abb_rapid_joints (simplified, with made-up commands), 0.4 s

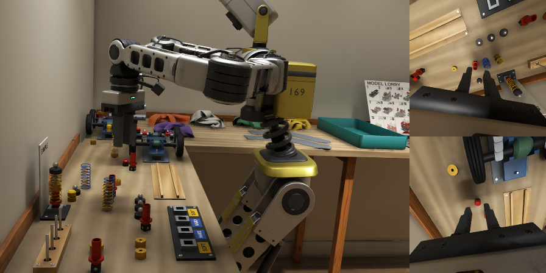R joints 98 12 -108 90 -82 74 -19, 431 -1 77, 0 0 -100, -100 -9 0, 29. L joints 88 66 -81 110 -89 97 16, 408 301 150, 0 0 -100, 48 88 0, 26. Torso joints 372. Base. Camera 291 1311 384, -8 -98 -21, -100 6 7
T_ROB_R: MoveAbsJ [98.5,11.9,-108.0,90.2,-81.5,74.1,-19.1], v10, fine, tool0;
T_ROB_R: g_MoveTo 28.8;
T_ROB_L: MoveAbsJ [88.0,65.9,-81.1,110.3,-88.6,97.0,15.9], v10, fine, tool0;
T_ROB_L: g_MoveTo 26.4;
Set_torso [371.9];
Set_base [0.0,0.0,0.0];

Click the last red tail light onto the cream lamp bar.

T_ROB_R: MoveAbsJ [95.4,9.9,-109.5,88.0,-84.1,71.5,-18.6], v80, fine, tool0;
T_ROB_L: MoveAbsJ [87.9,65.9,-81.1,110.3,-88.5,97.0,15.9], v10, fine, tool0;
